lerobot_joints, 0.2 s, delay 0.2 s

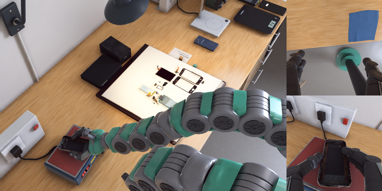R joints -19 19 8 20 11 -5 61, 927 -58 102, 84 11 -53, 23 -96 15, 49, tips 0 -35 145, 12 25 145, -12 38 147. L joints -12 9 0 22 0 22 79, 588 101 207, 0 0 -100, -39 -92 0, 126, tips 0 75 145, 12 -74 147, -12 -74 147. Camera 492 383 1166, 21 -56 -80, -94 -35 0
{"right_j1.pos": -19.0, "right_j2.pos": 18.9, "right_j3.pos": 7.8, "right_j4.pos": 20.0, "right_j5.pos": 10.8, "right_j6.pos": -5.4, "right_j7.pos": 61.0, "right_grip.pos": 39, "right_thumb_x.pos": 0.0, "right_thumb_y.pos": -34.8, "right_thumb_z.pos": 145.0, "right_index_x.pos": 11.5, "right_index_y.pos": 25.0, "right_index_z.pos": 145.0, "right_middle_x.pos": -11.5, "right_middle_y.pos": 38.1, "right_middle_z.pos": 146.9, "left_j1.pos": -11.9, "left_j2.pos": 8.8, "left_j3.pos": 0.0, "left_j4.pos": 21.8, "left_j5.pos": -0.1, "left_j6.pos": 22.0, "left_j7.pos": 78.8, "left_grip.pos": 100, "left_thumb_x.pos": 0.0, "left_thumb_y.pos": 75.2, "left_thumb_z.pos": 145.4, "left_index_x.pos": 11.5, "left_index_y.pos": -74.1, "left_index_z.pos": 146.5, "left_middle_x.pos": -11.5, "left_middle_y.pos": -74.1, "left_middle_z.pos": 146.5}

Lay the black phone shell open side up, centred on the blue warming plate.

{"right_j1.pos": -20.3, "right_j2.pos": 19.6, "right_j3.pos": 8.7, "right_j4.pos": 19.7, "right_j5.pos": 8.6, "right_j6.pos": -5.6, "right_j7.pos": 62.4, "right_grip.pos": 27, "right_thumb_x.pos": 0.0, "right_thumb_y.pos": -24.7, "right_thumb_z.pos": 143.1, "right_index_x.pos": 11.5, "right_index_y.pos": 24.4, "right_index_z.pos": 144.8, "right_middle_x.pos": -11.5, "right_middle_y.pos": 21.6, "right_middle_z.pos": 144.8, "left_j1.pos": -11.9, "left_j2.pos": 8.8, "left_j3.pos": 0.1, "left_j4.pos": 21.8, "left_j5.pos": -0.1, "left_j6.pos": 22.0, "left_j7.pos": 78.8, "left_grip.pos": 100, "left_thumb_x.pos": 0.0, "left_thumb_y.pos": 75.2, "left_thumb_z.pos": 145.4, "left_index_x.pos": 11.5, "left_index_y.pos": -74.1, "left_index_z.pos": 146.5, "left_middle_x.pos": -11.5, "left_middle_y.pos": -74.1, "left_middle_z.pos": 146.5}
